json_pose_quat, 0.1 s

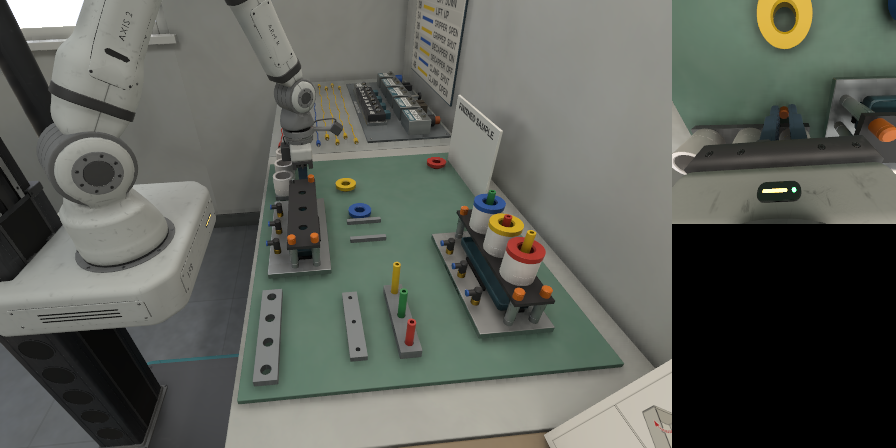R 378 249 845, 0 0 -100, 7 -100 0, 13. Base. Camera 416 -538 1302, 4 80 -59, 100 -7 -3
{"arm": {"position": [0.378, 0.249, 0.845], "rotation": [0.000, -0.999, -0.035, -0.001], "gripper": 0.013}, "base": [0.000, 0.000, 0.000]}

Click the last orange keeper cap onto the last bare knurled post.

{"arm": {"position": [0.377, 0.249, 0.851], "gripper": 0.000}}
